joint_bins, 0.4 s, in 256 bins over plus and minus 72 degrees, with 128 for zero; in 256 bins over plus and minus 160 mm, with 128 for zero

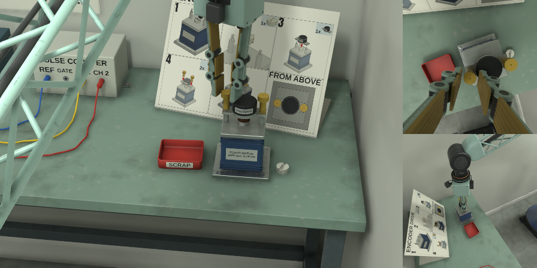R joints 11 67 48 0 65 -166, 1071 -210 200, 0 0 -100, -44 -90 0, 32. Torso joints 250. Base. Camera -159 -307 909, 82 10 -56, 12 -99 0

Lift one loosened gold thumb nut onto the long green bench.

128 128 128 128 128 187 47 128 128 128 128
